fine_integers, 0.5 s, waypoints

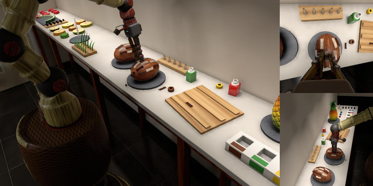R 484 115 986, 11 -15 -98, 8 -98 16, 19. Base. Camera 40 -921 1510, 31 77 -55, 89 -44 -11
48441,11452,98611,29771,1393,1480,1885,0,0,0

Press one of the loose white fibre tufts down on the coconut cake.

48487,11406,98611,29762,1396,1468,753,2,11,-2
